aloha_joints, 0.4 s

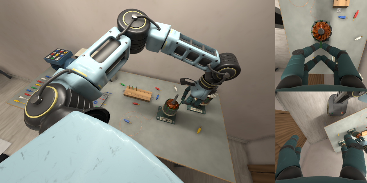R joints 24 145 4 91 -33 115 94, 273 -389 589, 0 0 -100, 0 100 0, 112, tips 19 -66 131, 19 66 131, -19 66 131, -19 -66 131. L joints 104 14 -109 86 -73 83 92, 459 39 212, -8 12 -99, 91 42 -2, 2, tips 18 8 131, 19 -10 131, -19 -6 130, -19 6 130. Torso joints 774. Base. Head 42 54. Camera 107 48 644, 43 40 -81, 67 -74 0
[1.817, 0.251, -1.908, 1.506, -1.281, 1.456, 1.611, 0.02, 0.018, 0.008, 0.131, 0.019, -0.010, 0.131, -0.019, -0.006, 0.130, -0.019, 0.006, 0.130, 0.417, 2.527, 0.070, 1.589, -0.581, 2.012, 1.645, 1.00, 0.019, -0.066, 0.131, 0.019, 0.066, 0.131, -0.019, 0.066, 0.131, -0.019, -0.066, 0.131, 0.774, 0.000, 0.000, 0.000, 0.735, 0.943]

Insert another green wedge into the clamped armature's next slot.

[1.805, 0.244, -1.915, 1.492, -1.288, 1.447, 1.605, 0.00, 0.018, 0.001, 0.128, 0.019, 0.002, 0.126, -0.019, 0.003, 0.126, -0.019, -0.003, 0.126, 0.417, 2.527, 0.070, 1.589, -0.581, 2.012, 1.645, 1.00, 0.019, -0.066, 0.131, 0.019, 0.066, 0.131, -0.019, 0.066, 0.131, -0.019, -0.066, 0.131, 0.774, 0.000, 0.000, 0.000, 0.733, 0.942]
